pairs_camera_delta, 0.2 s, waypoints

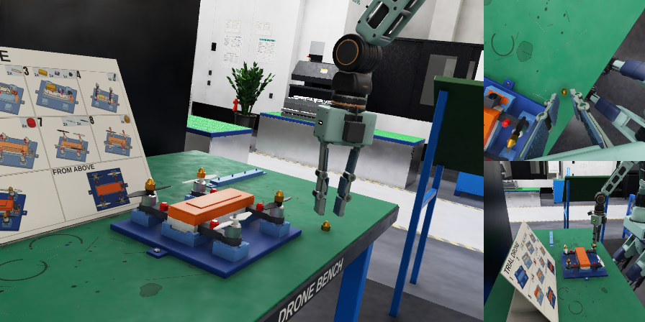R 169 81 851, -13 97 20, 97 8 24, 28. Base. Camera 287, 13 -97 -21

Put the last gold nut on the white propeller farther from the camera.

position x=-2 y=+12 z=+3 rotation rx=+0.8 ry=-2.3 rz=-0.6 | base forward=+0 left=+0 turn_left=+0.0
